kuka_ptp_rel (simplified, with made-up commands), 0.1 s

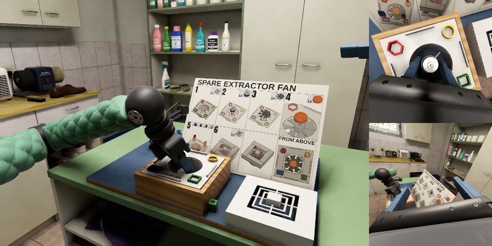R joints 55 35 -5 117 -82 71 -29, 692 -211 1265, 35 93 -7, 88 -30 37, 110. L joints 73 48 -59 139 -110 98 60, 586 121 947, 43 -18 -89, -38 -93 0, 50. Torso joints 504. Camera 134 -225 1263, 76 57 -32, 60 -80 -2

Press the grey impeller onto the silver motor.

L: PTP_REL {A1 0.88, A2 0.00, A3 0.83, A4 -0.48, A5 1.39, A6 0.52, A7 -0.33}
